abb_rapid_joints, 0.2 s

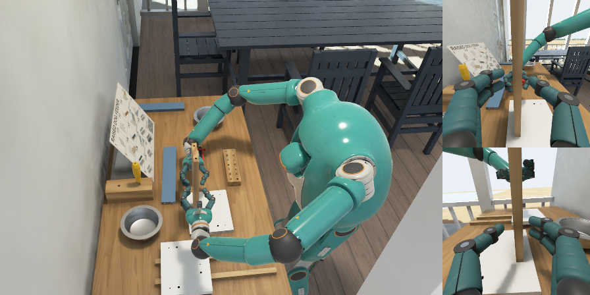R joints 72 45 -99 59 25 69 136, 513 -68 123, -1 100 0, 100 1 0, 40, tips 0 -29 145, 12 28 146, -12 29 146. L joints 84 57 -103 78 30 60 135, 515 68 227, 1 -100 -1, -100 -1 -6, 40, tips 0 29 145, 12 -27 146, -12 -28 146. Torso joints 475. Base. Camera 568 958 1283, -11 -72 -68, -99 12 4
T_ROB_R: MoveAbsJ [71.9,45.2,-98.7,59.1,24.7,68.6,135.8], vmax, fine, tool0;
T_ROB_R: g_MoveTo 40.4;
T_ROB_R: Set_thumb [0.0,-28.9,145.4];
T_ROB_R: Set_index [11.5,28.5,146.2];
T_ROB_R: Set_middle [-11.5,28.8,146.4];
T_ROB_L: MoveAbsJ [84.1,57.2,-102.6,78.0,30.2,60.2,134.9], vmax, fine, tool0;
T_ROB_L: g_MoveTo 39.6;
T_ROB_L: Set_thumb [0.0,29.1,145.0];
T_ROB_L: Set_index [11.5,-27.4,146.5];
T_ROB_L: Set_middle [-11.5,-27.8,146.2];
Set_torso [474.8];
Set_base [0.0,0.0,0.0];

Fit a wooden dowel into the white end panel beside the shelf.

T_ROB_R: MoveAbsJ [72.3,46.5,-98.8,60.4,23.8,69.3,135.1], vmax, fine, tool0;
T_ROB_R: g_MoveTo 24.3;
T_ROB_R: Set_thumb [0.0,-18.9,145.4];
T_ROB_R: Set_index [11.5,19.0,146.2];
T_ROB_R: Set_middle [-11.5,18.8,146.4];
T_ROB_L: MoveAbsJ [84.1,57.7,-102.5,78.1,30.1,60.6,134.8], vmax, fine, tool0;
T_ROB_L: g_MoveTo 39.7;
T_ROB_L: Set_thumb [0.0,29.0,144.9];
T_ROB_L: Set_index [11.5,-27.3,146.3];
T_ROB_L: Set_middle [-11.5,-27.5,146.1];
